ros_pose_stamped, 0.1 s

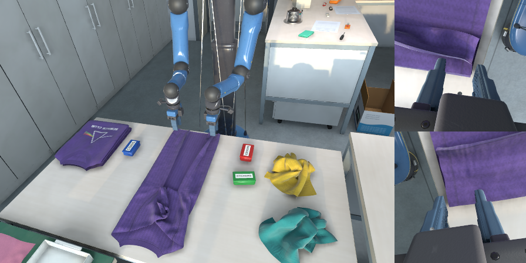R 543 -111 855, 0 0 -100, 100 0 0, 38. L 542 101 854, 0 0 -100, -100 0 0, 38. Base. Camera 1554 417 1713, -72 -29 -63, -31 95 -8
right_pose: {position: {x: 0.5428, y: -0.1110, z: 0.8547}, orientation: {x: 0.707, y: 0.707, z: -0.001, w: 0.001}}
right_gripper: {position: 0.0384}
left_pose: {position: {x: 0.5421, y: 0.1006, z: 0.8540}, orientation: {x: 0.707, y: -0.707, z: 0.001, w: 0.001}}
left_gripper: {position: 0.0381}
base: {forward: 0.0000, left: 0.0000, turn_left: 0.000}

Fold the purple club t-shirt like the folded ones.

right_pose: {position: {x: 0.5430, y: -0.1110, z: 0.8503}, orientation: {x: 0.707, y: 0.707, z: -0.001, w: 0.001}}
left_pose: {position: {x: 0.5433, y: 0.1006, z: 0.8496}, orientation: {x: 0.708, y: -0.706, z: 0.002, w: 0.002}}
